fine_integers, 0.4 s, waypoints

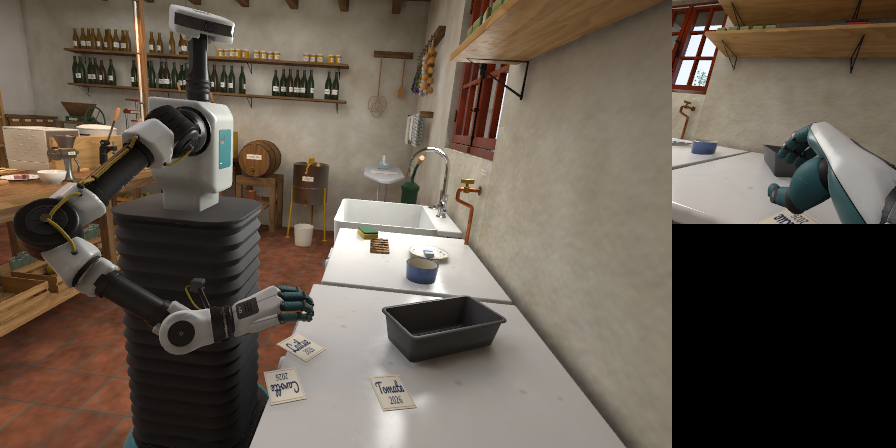R 375 -366 73, 63 63 -46, 63 -8 77, 36, tips 15 21 125, 21 73 125, 4 73 125, -13 73 122, -28 75 109. Camera 500 -1044 452, -8 96 -26, 99 10 7
37537,-36642,7329,15686,20335,15541,3617,1500,2150,12454,2051,7282,12537,398,7250,12525,-1264,7256,12152,-2766,7501,10950

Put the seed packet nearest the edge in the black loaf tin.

31677,-44194,3815,14065,15907,13664,3615,1485,2072,12414,2053,7267,12506,400,7255,12521,-1266,7297,12158,-2760,7493,10951
